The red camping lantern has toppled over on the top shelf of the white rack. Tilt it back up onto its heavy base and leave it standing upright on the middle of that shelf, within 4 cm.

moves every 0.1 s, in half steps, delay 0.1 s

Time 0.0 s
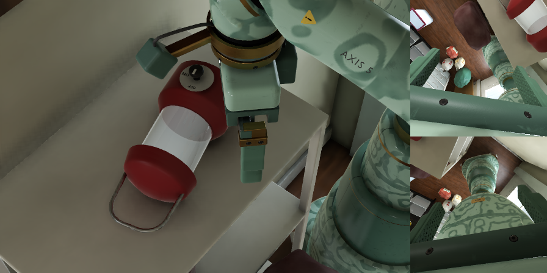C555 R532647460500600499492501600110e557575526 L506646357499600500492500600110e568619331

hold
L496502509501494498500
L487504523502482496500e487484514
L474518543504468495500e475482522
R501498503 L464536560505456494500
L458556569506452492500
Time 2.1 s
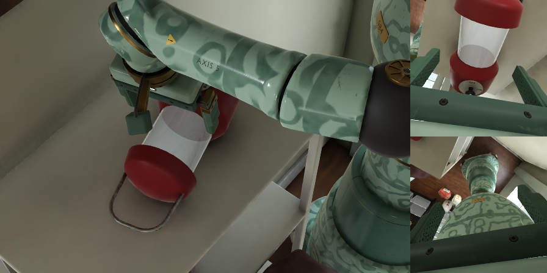C555 R532647460500600499492501600110e557575526 L483689395508598519409500541110e542631350

L505532509
L507556514
L510576518503498499500
L510580518
L507570514500500500500
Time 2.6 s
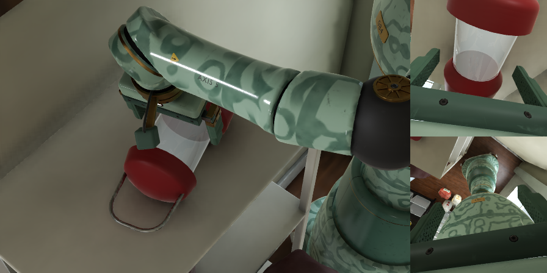C555 R532647460500600499492501600110e557575526 L485702398509598520409500541110e541636350

L506550511
L506534507
L503518503
hold
hold
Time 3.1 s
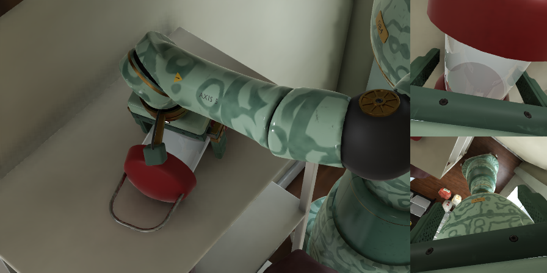C555 R532647460500600499492501600110e557575526 L485712400509598520409500541110e540643350

L502498501500500500460
L502498501500500500460
L502500501500500500460
L500500500500500500460
L500500500500500500490
L500494500494502504490
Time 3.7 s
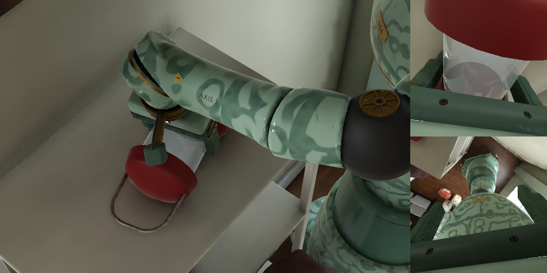C555 R532647460500600499492501600110e557575526 L485712400509598520409500541085e540643350

R500500500 L501486503486504507490
L500476504480510511500
L498466504476516513500
L497466501479518512500
L498470499482518510500
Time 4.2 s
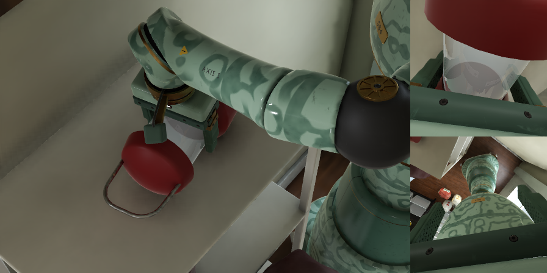C555 R532647459500600499492501600110e556575526 L485709401503600506412499547085e539638352

L498480499489512506500
hold
L502494501
L502494501
hold
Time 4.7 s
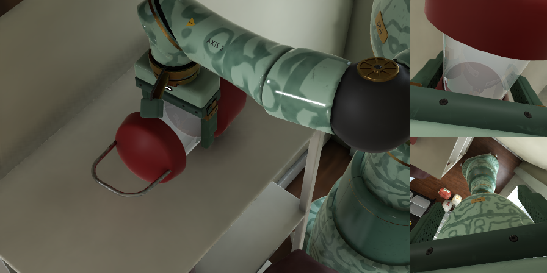C555 R532647459500600499492501600110e557575526 L485706400498600497416500554085e538635354

hold
hold
L504494502
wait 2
L502494501499502502500
L498488499493508506500
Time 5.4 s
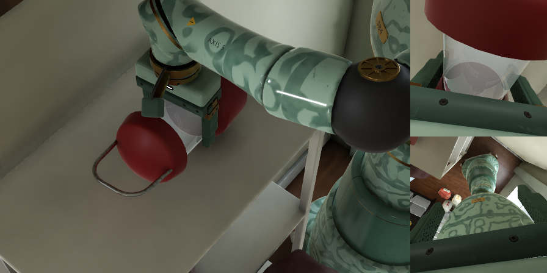C555 R532647459500600499492501600110e557575526 L485705400498600497416500554085e538635354

L495482496487514509500
L490474493477522516500
L487470490471528524500
L483468490470532528500
L482470487471530531500
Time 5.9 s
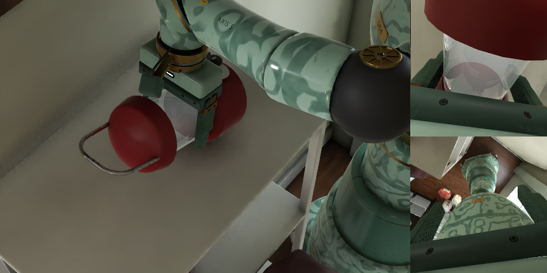C555 R532647459500600499492501600110e557575526 L482701399484597483425499567085e538631355

L478474486470528532500
L478476486472526533500
L478480486473526536500
L478482486474524539500
L479486488475522541500
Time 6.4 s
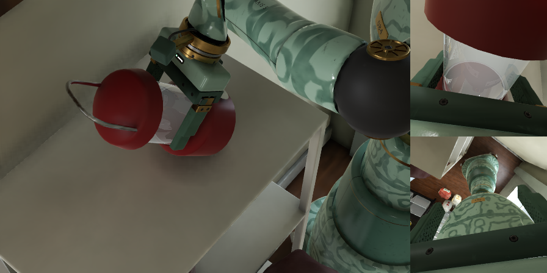C555 R532647459500600499492501600110e556575526 L476696395450580467445500584085e539629354

L478488490476520542500
L482492492477518545500
L484496493479516546500e501558487
L489502495479512546500e505578485
L494504495481508542500e507588490
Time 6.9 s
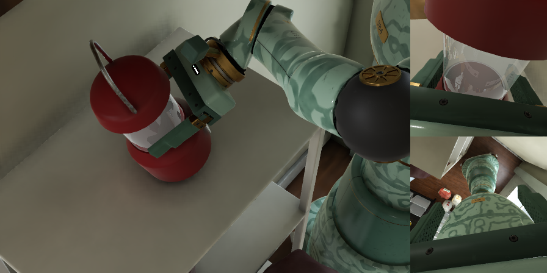C555 R532647460500600499492501600110e556574526 L471694393418546465461500592085e540637351

L499506497487504534500e510580493
L501502498492502523500e508554497
L503500499494500513500
L502498501
hold
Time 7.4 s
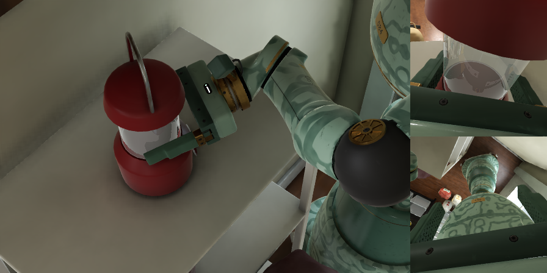C555 R532647459500600499492501600110e557575526 L469696392408520465464500593085e541654349

hold
L502498501
L502502501e506514496
L502506501e506516496
L503510499e506518496
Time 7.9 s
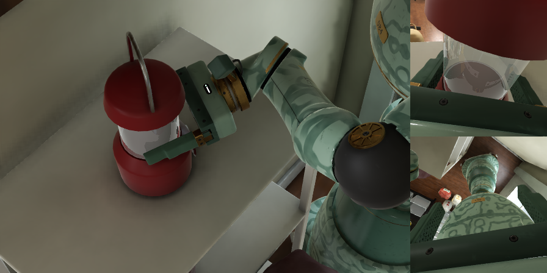C555 R532647459500600499492501600110e557575526 L469696392408519465464500593085e542655349

L502508501e505518498
L502508501
R502500501 L502496501
hold
hold
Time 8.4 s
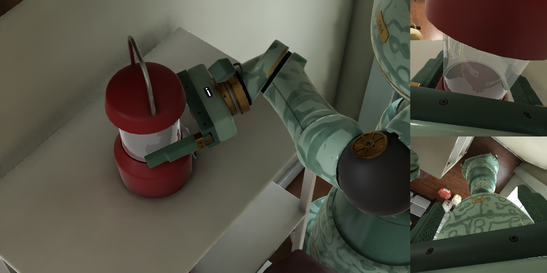C555 R532647460500600499492501600110e556575526 L469698392408519465464500593085e543658349

hold
hold
hold
L502498501500500500525
hold
hold
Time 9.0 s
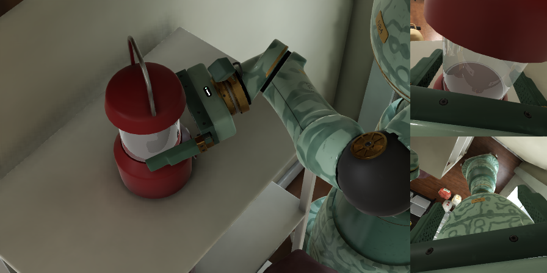C555 R532647460500600499492501600110e556575526 L469697392408519465464500593110e543658349

hold
L504502500
L519498506
L537490515e503506497
L561484525e512526492
L578478531e526558490
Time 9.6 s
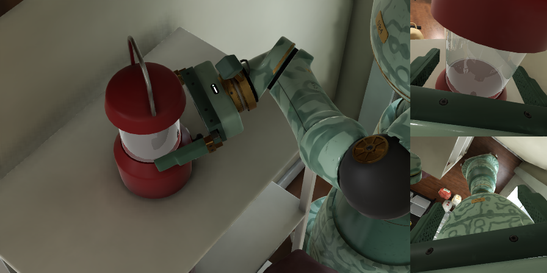C555 R532647459500600499492501600110e556575526 L473697393408519465464500593110e543659348

L584470532e538582493
L577462528e539586500
L554464520497500501500e532570506
L532472512e523550508
L514482504
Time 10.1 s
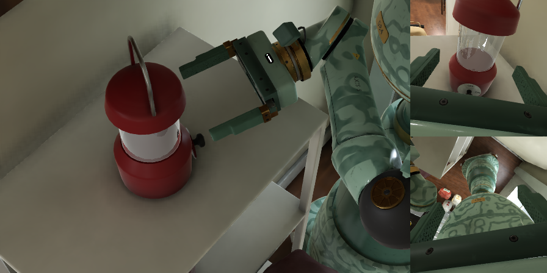C555 R532647460500600499492501600110e556575526 L492689400408520466465500594110e551676347

hold
L502498501
L502500501
hold
hold
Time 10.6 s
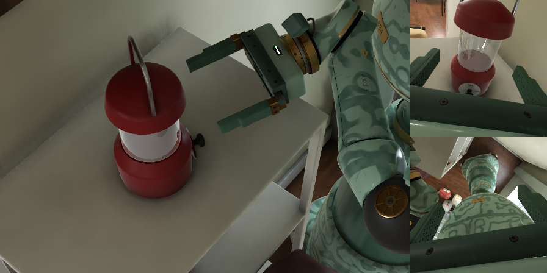C555 R532647459500600499492501600110e556575526 L493687401408519465465500594110e553679348

hold
hold
hold
hold
hold
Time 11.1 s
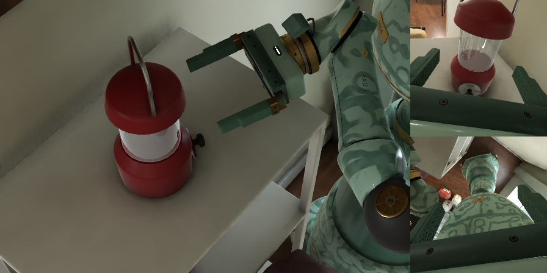C555 R532647460500600499492501600110e556575526 L493687401408519465465500594110e553679348

hold
hold
hold
hold
hold
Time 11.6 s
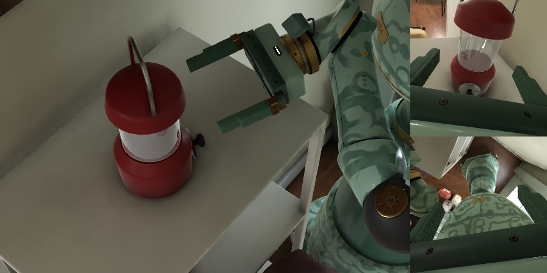C555 R532647460500600499492501600110e556575526 L493687401408519465465500594110e553679348

done
